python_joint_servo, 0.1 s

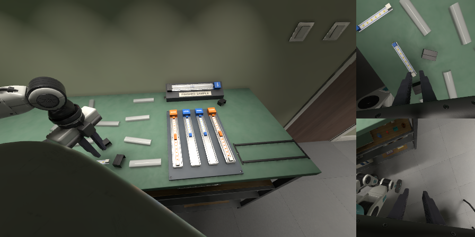R joints 113 102 -96 135 -81 105 30, 259 -400 153, 0 0 -100, 8 -100 0, 38. L joints 87 118 -94 142 86 -85 126, 202 420 68, 1 0 -100, 98 21 1, 21. Torso joints 385. Base. Head 30 46. Camera 140 40 495, 60 35 -72, 50 -87 0
right.servo_j([1.972, 1.779, -1.672, 2.359, -1.417, 1.830, 0.521])
right.gripper.move(0.038)
left.servo_j([1.519, 2.068, -1.639, 2.483, 1.495, -1.476, 2.198])
left.gripper.move(0.021)
torso.move(0.385)
base.move(0.000, 0.000, 0.000)
head.move(0.524, 0.802)

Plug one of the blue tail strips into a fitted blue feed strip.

right.servo_j([1.970, 1.779, -1.673, 2.361, -1.420, 1.828, 0.521])
left.servo_j([1.534, 2.262, -1.685, 2.429, 1.477, -1.465, 2.179])
